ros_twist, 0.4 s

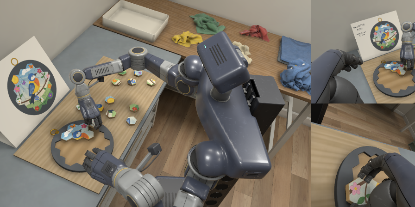R 487 -180 62, -1 0 -100, -57 82 1, 44, tips 15 14 124, 24 74 126, 6 73 125, -10 42 58, -22 41 53. L 377 217 384, -2 -50 -87, -89 41 -21, 96, tips 15 12 123, 21 -106 124, 4 -106 125, -13 -107 122, -28 -104 102. Base. Camera 345 646 1122, -11 -67 -73, -99 2 13

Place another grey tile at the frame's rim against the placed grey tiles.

right_twist: {linear: {x: 0.001, y: 0.013, z: -0.004}, angular: {x: 0.00, y: 0.00, z: 0.09}}
right_gripper: {position: 0.029}
right_thumb: {thumb_x: 0.000, thumb_y: 0.000, thumb_z: 0.000}
right_index: {index_x: 0.000, index_y: 0.000, index_z: 0.000}
right_middle: {middle_x: 0.000, middle_y: 0.000, middle_z: 0.000}
right_ring: {ring_x: 0.000, ring_y: 0.000, ring_z: 0.000}
right_little: {little_x: 0.000, little_y: 0.000, little_z: 0.000}
left_twist: {linear: {x: -0.001, y: -0.001, z: 0.000}, angular: {x: 0.00, y: 0.00, z: 0.00}}
left_gripper: {position: 0.096}
left_thumb: {thumb_x: 0.000, thumb_y: 0.000, thumb_z: 0.000}
left_index: {index_x: 0.000, index_y: 0.000, index_z: 0.000}
left_middle: {middle_x: 0.000, middle_y: 0.000, middle_z: 0.000}
left_ring: {ring_x: 0.000, ring_y: 0.000, ring_z: 0.000}
left_little: {little_x: 0.000, little_y: 0.000, little_z: 0.000}
cmd_vel: {linear: {x: 0.000, y: 0.000}, angular: {z: 0.000}}
